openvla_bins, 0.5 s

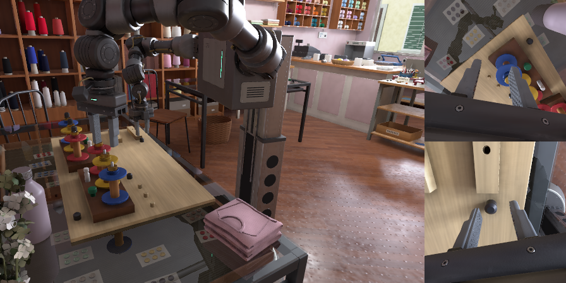R -346 -47 1445, -4 93 36, 72 -23 66, 42. L -265 -4 724, -4 93 36, -93 -17 33, 42. Base. Camera 548, 4 -93 -36

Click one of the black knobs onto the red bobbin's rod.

125 132 119 128 124 126 98 140 131 120 128 124 125 96 128 128 127
